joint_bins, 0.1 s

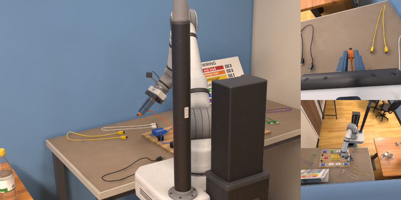R joints 21 35 105 48 67 44, 560 -27 979, 4 72 -69, 100 -9 -3, 14. Torso joints 514. Base. Camera -1044 737 1576, 85 -43 -29, -46 -89 -3

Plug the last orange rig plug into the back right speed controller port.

132 131 115 111 133 132 0 128 128 128 128
